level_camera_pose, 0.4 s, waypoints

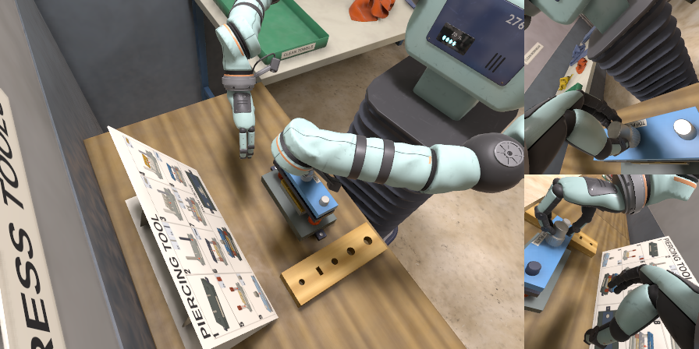R 9 555 435, 0 100 0, 9 0 -100, 65, tips 13 0 104, 20 78 105, 5 79 105. L 154 577 386, 0 100 1, -49 1 -87, 18, tips 13 -22 104, 20 -53 105, 5 -52 105. Base. Camera 741, 7 85 53, 100 -9 0
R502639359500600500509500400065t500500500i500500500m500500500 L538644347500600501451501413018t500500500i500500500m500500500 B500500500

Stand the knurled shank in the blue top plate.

Ri500501500 L538645346500600499458499409021t500501500i500498500m500499500
